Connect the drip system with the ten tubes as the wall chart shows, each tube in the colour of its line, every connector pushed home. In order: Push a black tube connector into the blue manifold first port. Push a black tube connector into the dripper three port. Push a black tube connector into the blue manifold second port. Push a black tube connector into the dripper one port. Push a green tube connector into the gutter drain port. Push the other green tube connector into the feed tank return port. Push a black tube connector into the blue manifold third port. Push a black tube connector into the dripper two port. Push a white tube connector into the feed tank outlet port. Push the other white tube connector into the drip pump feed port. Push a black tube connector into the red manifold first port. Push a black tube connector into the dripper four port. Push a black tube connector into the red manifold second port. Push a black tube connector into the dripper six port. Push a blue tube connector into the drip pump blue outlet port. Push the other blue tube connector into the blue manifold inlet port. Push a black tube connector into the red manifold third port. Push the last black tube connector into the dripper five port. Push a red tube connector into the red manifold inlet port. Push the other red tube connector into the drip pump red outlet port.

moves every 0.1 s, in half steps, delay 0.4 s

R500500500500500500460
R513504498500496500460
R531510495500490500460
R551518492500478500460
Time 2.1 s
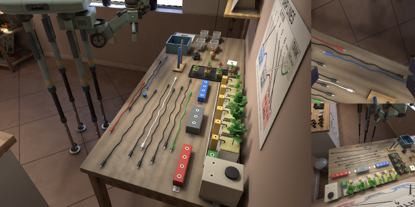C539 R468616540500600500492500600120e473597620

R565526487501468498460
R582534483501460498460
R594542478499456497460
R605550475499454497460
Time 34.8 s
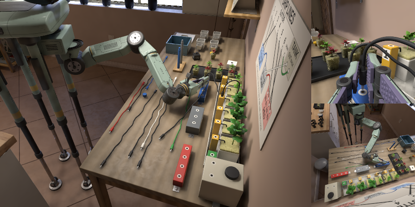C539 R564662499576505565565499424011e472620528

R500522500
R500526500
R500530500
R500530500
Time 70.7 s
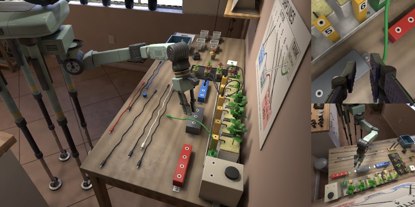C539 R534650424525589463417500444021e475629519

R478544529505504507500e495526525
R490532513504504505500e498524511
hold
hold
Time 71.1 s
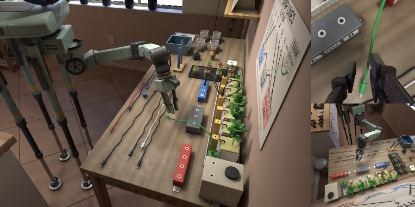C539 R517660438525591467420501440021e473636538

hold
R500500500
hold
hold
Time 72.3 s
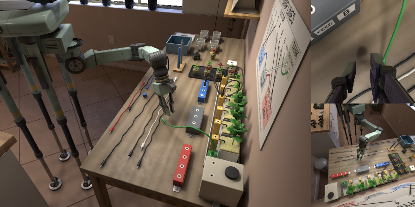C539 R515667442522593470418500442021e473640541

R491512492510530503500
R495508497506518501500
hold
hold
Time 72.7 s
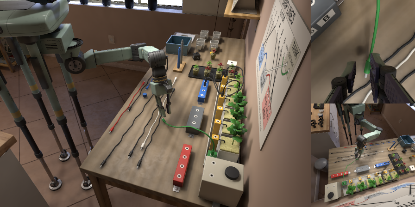C539 R510665438514595471410500457021e474638536

hold
R502512492488500497497
R504524486478500494500
R503530490481500493500
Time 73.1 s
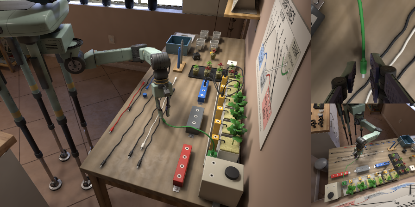C539 R508667437508596473404500471021e474637533

R502528492488502497500
R502520497494502499500
R501514498498500499482
hold
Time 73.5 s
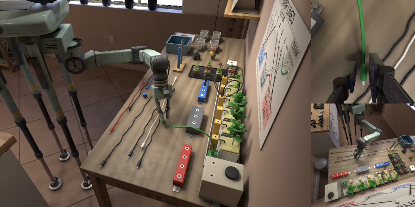C539 R509670435511593464404500471018e474642537

R500502500
hold
hold
hold
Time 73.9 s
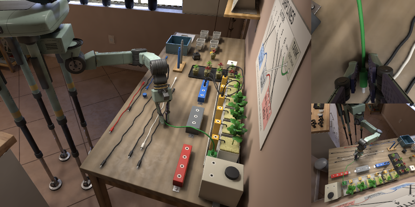C539 R509674434512591461404500472012e473647539

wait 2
R499478497
R499456490500496500500
R498436476500486500500
R497428457500472500500e511450449
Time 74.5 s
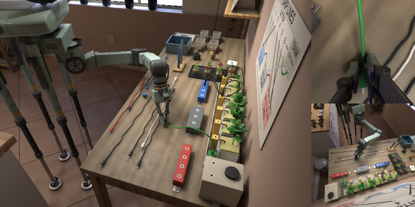C539 R509675434512591461404500472010e473647539

R497424433500458500500
R497424413500446500500
R498432400501442498500
R500438389499442497500
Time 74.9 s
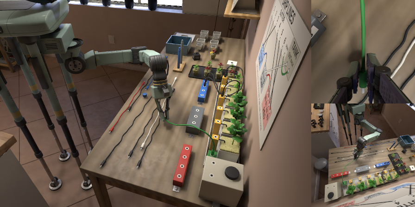C539 R509666432513591461406500467010e474641536

R505450383497442494500
R510458379491444488500
R517466378483450469500
R526474383477460452500
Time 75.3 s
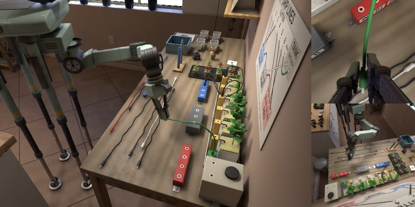C539 R509652417524592468421499439010e475626515

R535480384472474437500e468504424
R543486393473490431500
R553494404474498429500
R559496414474502429500
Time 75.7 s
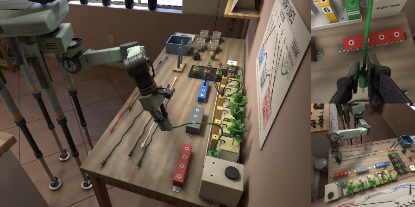C539 R510641388545587478456500410010e467615487

R562502429475504432500e485538459
R564506442479504437500e475532451
R567508456483502449500e465532445
R564508465488502465500e458536441
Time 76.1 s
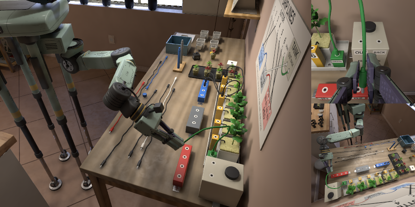C539 R518637367579556474469499405010e461618471

R555508477495502481500e460536449
R541506485e467532460
R522506494501502498500e485516482
hold
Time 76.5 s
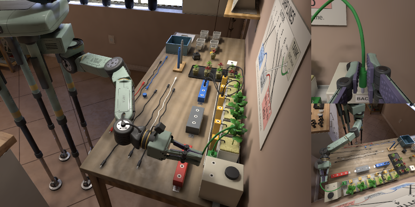C539 R534637351594505468468498405010e454625459

hold
R503504502
hold
hold
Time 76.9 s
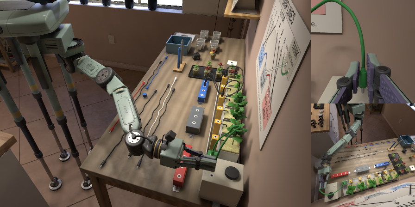C539 R542637347594496467466498406010e447631450

R502512501
R503520499
R503524499
R501524498
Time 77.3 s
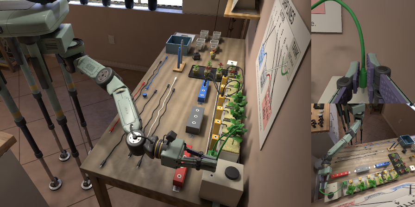C539 R542638348594496466466498406010e447631450

R500518500
R500512500
R500508500
R500506500
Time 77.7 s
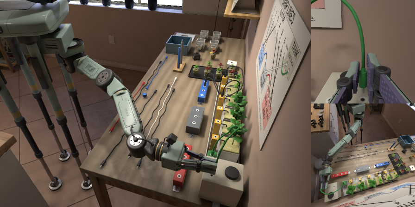C539 R543641348594496466466498406010e447633450

R500506500
R497506501
R497506501
R497508501
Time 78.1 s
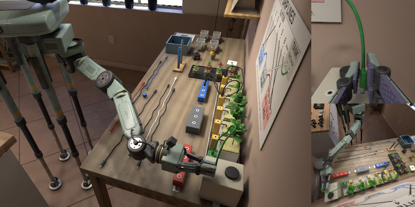C539 R543644348594496466466498406010e447635449

R497510501
R497514501
R499520502
R500524500
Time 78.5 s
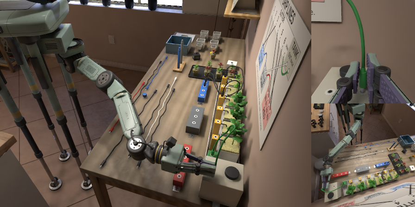C539 R543644348594495466466498406010e447635450

R500528500
R500534500
hold
hold
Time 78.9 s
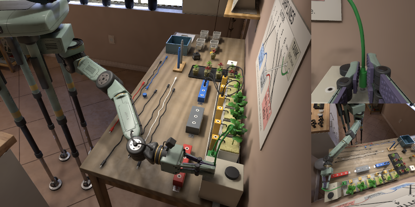C539 R542645348594495466466498406010e447635450

hold
hold
hold
R502514501
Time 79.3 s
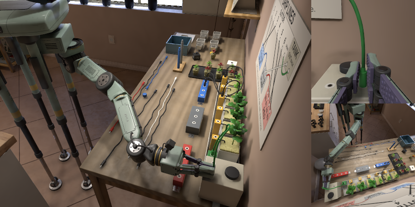C539 R542647348594493466466498406010e447637449

R502506501503500506511
R502504501
R502502501
hold
R497496501
